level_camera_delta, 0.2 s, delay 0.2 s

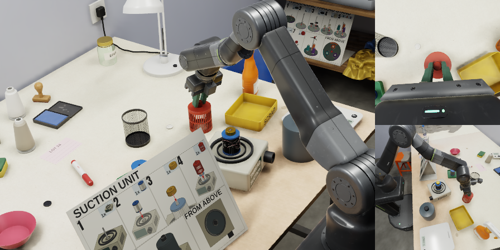R -47 1054 1707, -21 93 29, 81 0 58, 20. Camera 1157, -4 56 83, 100 8 0

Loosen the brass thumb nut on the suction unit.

R500500500500500500520
